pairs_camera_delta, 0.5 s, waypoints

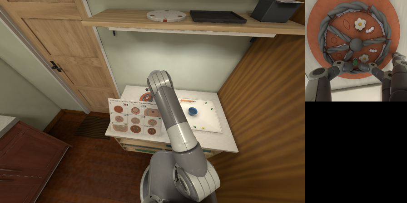R 35 -12 1061, 2 59 80, 31 -77 56, 12, tips 0 -19 157, 30 108 170, 0 16 161, -30 107 170. Base. Camera 1702, 0 -63 -77

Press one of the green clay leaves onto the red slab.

position x=+0 y=-5 z=-5 rotation rx=+0.0 ry=-0.3 rz=-0.1 grip=+6 thumb thumb_x=+0 thumb_y=-6 thumb_z=+2 index index_x=+0 index_y=+1 index_z=-1 middle middle_x=+0 middle_y=+3 middle_z=+0 ring ring_x=+0 ring_y=+1 ring_z=-1 | base forward=+0 left=+0 turn_left=+0.0
